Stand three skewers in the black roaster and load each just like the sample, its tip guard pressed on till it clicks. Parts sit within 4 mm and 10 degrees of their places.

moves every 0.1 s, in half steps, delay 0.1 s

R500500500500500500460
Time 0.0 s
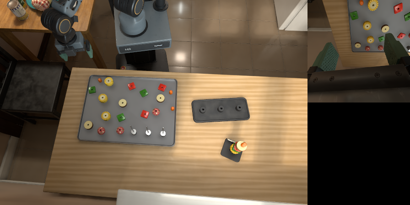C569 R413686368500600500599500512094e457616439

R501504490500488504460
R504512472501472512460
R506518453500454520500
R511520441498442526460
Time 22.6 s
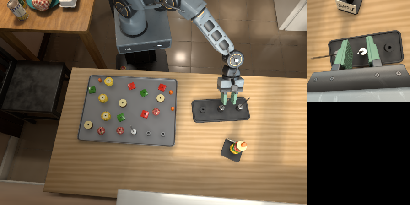C569 R573720326503570429400499495030e512647409

R465406495502502500500
R429438485502504500500
R392478478500506500500
R376502476500508500500
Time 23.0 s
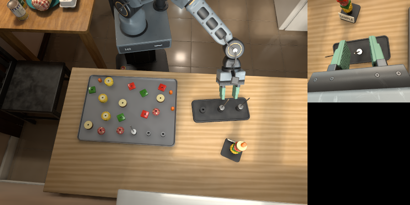C569 R565703324502571429400500496040e504637412

R376508478500508500500
R376508478500510500500
R376508478500510500500
R376508478500510500500
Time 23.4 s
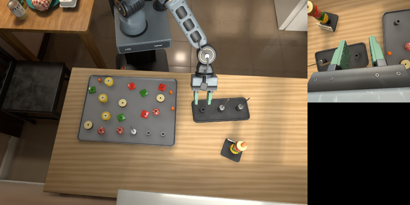C569 R537704319498571429400500502040e491629413

R376508478500512500500
R378506477500512502500
R378508477500512502500
R376508478500514500500
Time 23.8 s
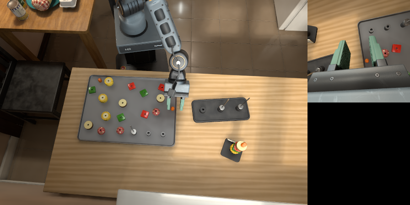C569 R510705314493571430401500510040e480625414

R376506478500514500500
R380506479500514500500
R386508481500512502500
R410506483500508502500
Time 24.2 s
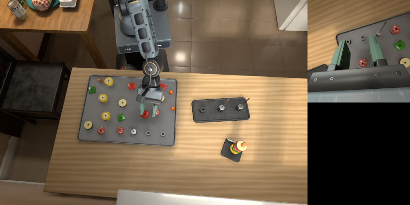C569 R482707309486571431402501521040e472624413

R439504489500506500500
R469500494
hold
hold
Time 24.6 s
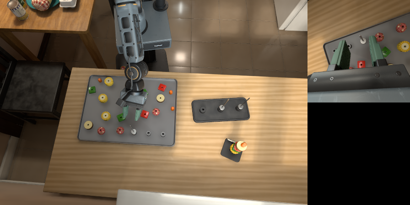C569 R467708307483571432403500525040e467625411

hold
hold
R497518488500502500480
R494538476
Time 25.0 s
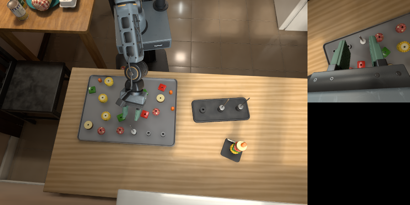C569 R467708306482571432403500525040e467625411

R492548469500500500500
R492546469
R492542471
R494536476
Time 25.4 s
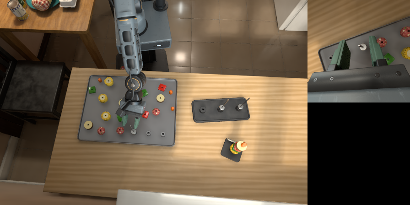C569 R466719300482571432403500526040e468630402

R497520486
hold
hold
R500500502500500500479
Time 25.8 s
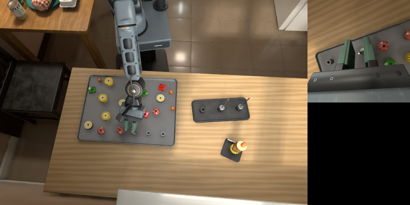C569 R465722297482571432403500525020e468634398

hold
hold
hold
hold
